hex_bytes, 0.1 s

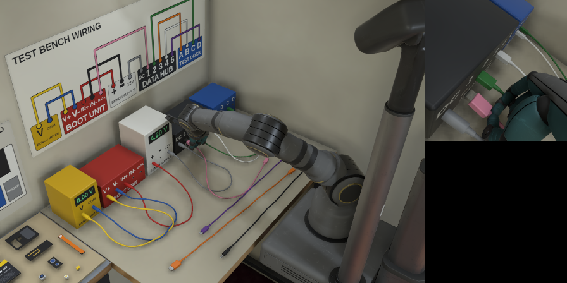R -43 969 1234, -26 96 5, 61 12 79, 0, tips 14 34 91, 16 45 92, 6 38 52. Base. Camera 995, 1 61 80, 100 -2 0

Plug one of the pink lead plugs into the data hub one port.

8157FB7F5800800800FFF800800800800800800800800800800800800
